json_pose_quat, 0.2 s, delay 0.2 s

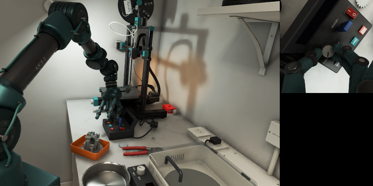R 598 -47 65, -22 -34 -91, -97 12 19, 19, tips 0 -17 144, 35 102 129, 12 20 147, -12 19 147, -35 103 129. Camera -227 -487 493, 89 35 -30, 39 -92 9
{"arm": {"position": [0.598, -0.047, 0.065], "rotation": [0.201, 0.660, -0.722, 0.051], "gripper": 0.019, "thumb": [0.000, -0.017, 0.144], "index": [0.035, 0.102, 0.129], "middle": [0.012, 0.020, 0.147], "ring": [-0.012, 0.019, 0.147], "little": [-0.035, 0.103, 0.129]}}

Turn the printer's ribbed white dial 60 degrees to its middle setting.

{"arm": {"position": [0.597, -0.047, 0.065], "rotation": [0.199, 0.685, -0.698, 0.058], "gripper": 0.000, "thumb": [0.000, 0.007, 0.132], "index": [0.035, 0.094, 0.137], "middle": [0.012, 0.000, 0.139], "ring": [-0.012, -0.002, 0.139], "little": [-0.035, 0.093, 0.136]}}
